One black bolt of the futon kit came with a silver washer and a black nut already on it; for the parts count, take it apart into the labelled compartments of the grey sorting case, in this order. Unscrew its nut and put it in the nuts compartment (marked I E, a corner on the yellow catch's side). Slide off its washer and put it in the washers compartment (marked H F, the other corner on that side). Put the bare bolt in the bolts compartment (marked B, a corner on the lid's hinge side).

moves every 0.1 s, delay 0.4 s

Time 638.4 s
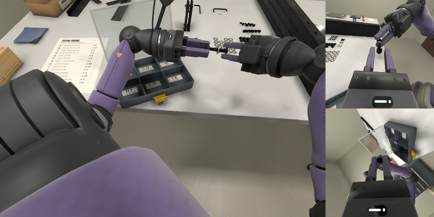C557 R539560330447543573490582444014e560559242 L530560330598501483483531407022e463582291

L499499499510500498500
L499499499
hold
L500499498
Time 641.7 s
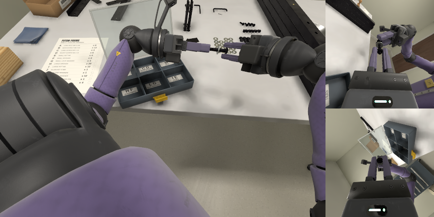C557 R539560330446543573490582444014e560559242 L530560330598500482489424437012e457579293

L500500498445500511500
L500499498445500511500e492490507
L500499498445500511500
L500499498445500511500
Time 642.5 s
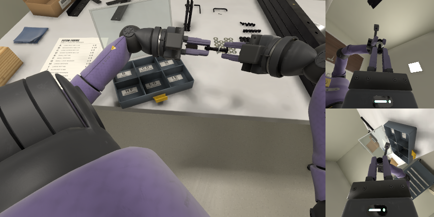C557 R539560330447543573490582444014e560559242 L530559330598501482516459590012e446571297

L500499498445500511500e495483509
L500499498445500510500
L499499498459500508500
L499499498483500504500
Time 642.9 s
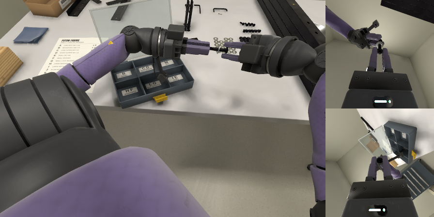C557 R539560330447543573490582444014e560559242 L530559330598501482516543589012e441563300

L500499498497500501500
hold
L500499498500500500510
hold
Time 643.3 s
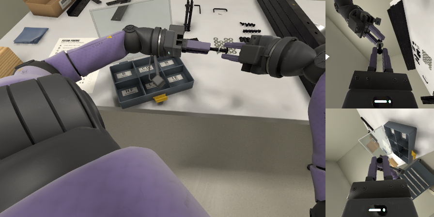C557 R539560330447543573490582444014e560559242 L530560330598501482508586551012e439557303

hold
hold
L499499498501500500500
L499499498516500497500
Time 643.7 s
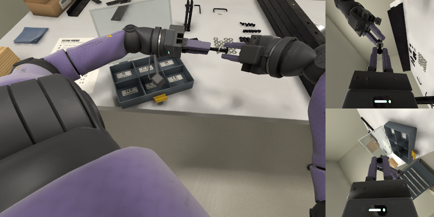C557 R539560330446543573490582444014e560559242 L530560330598501482508586550022e440558303

L499499498538500493500
L499498498552501491500
L499498498556501490500
L500499498556500489500e513521493
L500499498555500489500
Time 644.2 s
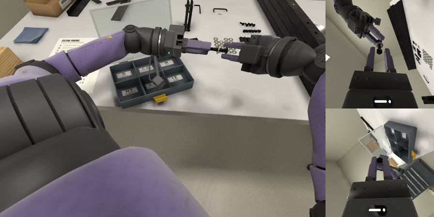C557 R539560330447543573490582444014e560559242 L530560330598501482514561578022e440560301

L500499498556500490500
L499499498556500490500
L499499498556501490500
L500499498556501490500
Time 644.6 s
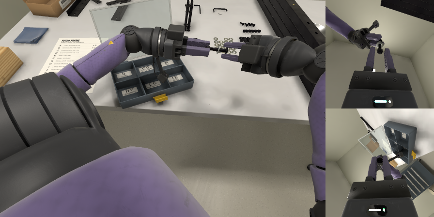C557 R539560330447543573490582444014e560559242 L530560330598500482518478596022e445568298

L500500498555500490500
L500499498555500489500e517512495
L500499498556501489500
L500499499556500490500
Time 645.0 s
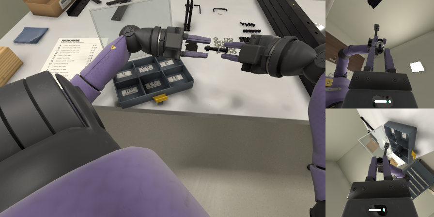C557 R539560330447543573490582444014e560559242 L530560330598501482511417554022e450574296

L500499499556500490500
L500499498556501490500
L499499498556501489500
L499499498556500489500
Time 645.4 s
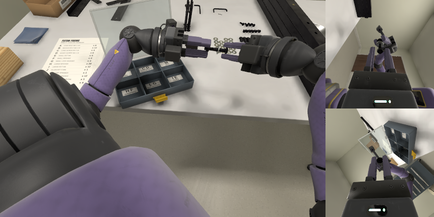C557 R539560330447543573490582444014e560559242 L530560330598501482496404472022e455578293

L500499498556500490500
L500498499556501490500e514504500
L500499499556501490500
L500499498556501489500
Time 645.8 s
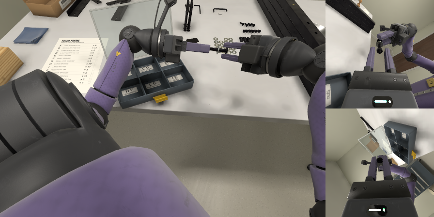C557 R539560330447543573490582444014e560559242 L530560330598501482484470406022e459581292

L500499498556501490500
L500499499556500490500
L500499498541500492500
L500499498518501497500
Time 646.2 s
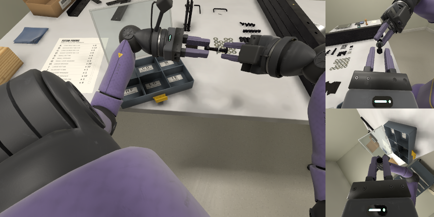C557 R539560330447543573490582444014e560559242 L530560330598501482484544412022e464583291

hold
L499499499500500500500
L499499498500500500487
L500499498500500500500
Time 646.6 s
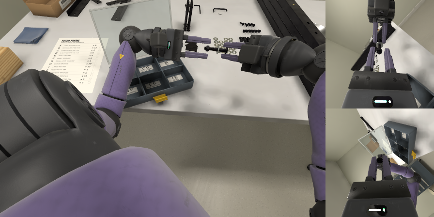C557 R539560330447543573490582444014e560559242 L530560330598501482490587452022e466583291

hold
hold
hold
hold
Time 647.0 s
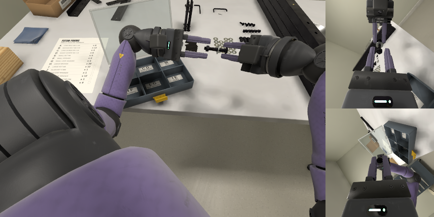C557 R539560330447543573490582444014e560559242 L530560330598501482490587452013e466583291

hold
L500499498500500500490
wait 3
L500499499485500503500
L500499499462500507500
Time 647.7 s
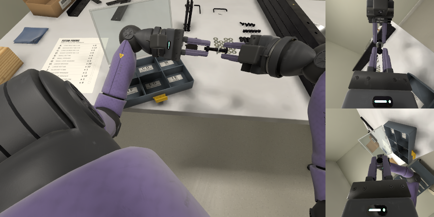C557 R539560330447543573490582444014e560559242 L530560330598501482490587452012e466583291

L499499498449499509500e497499502
L499499498446499510500
L500499498445499510500
L500500498445499511500
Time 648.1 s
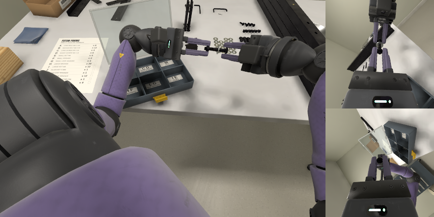C557 R539560330447543573490582444014e560559242 L530560330598501481486570430012e464583291

L500500498445500511500
L499499498445500510500
L499499498444499511500e494496503
L500499498444500511500
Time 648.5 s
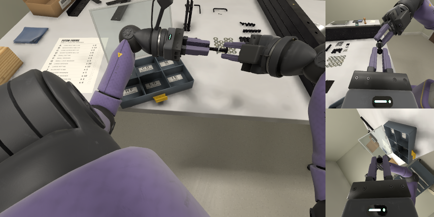C557 R539560330446543572490582444014e560559242 L530559330598501482482492402012e461582292

L500500498445500510500
L500500498445500511500
L499499498445500511500
L499499498445500511500
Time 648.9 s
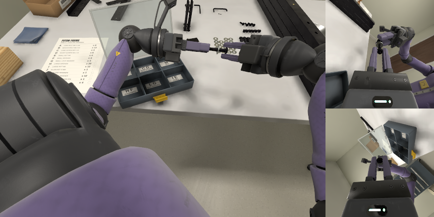C557 R539560330446543573490582444014e560559242 L530559330598501482490419443012e458580293

L500499498445500511500
L500499498445500511500
L499499498445500511500e492490506
L499499498445500511500
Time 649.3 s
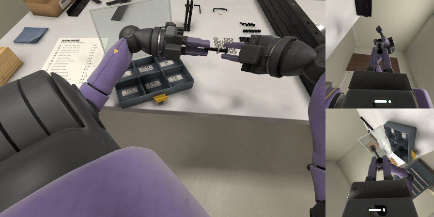C557 R539560330446543573490582444014e560559242 L530559330598500482507406534012e452576295

L500499498445500510500
L500499498444500510500
L499499498444500511500
L499499498445500511500
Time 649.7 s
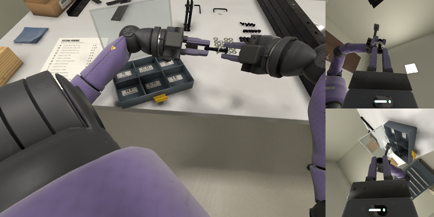C557 R539560330446543573490582444014e560559242 L530560330598501482516455588012e447572297

L499499498445500511500
L500499498446500510500
L500499498460500507500e498490506
L499499498483500504500
